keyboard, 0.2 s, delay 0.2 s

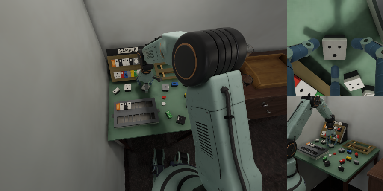R 13 622 433, 0 100 -1, -83 0 -56, 64, tips 0 -39 147, 35 20 147, -35 20 147. Base. Camera 666, 0 87 50, 100 0 0

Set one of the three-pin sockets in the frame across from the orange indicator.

> d1 f1 x14 thumb 0 3 0 index -2 -1 0 middle 2 -2 0
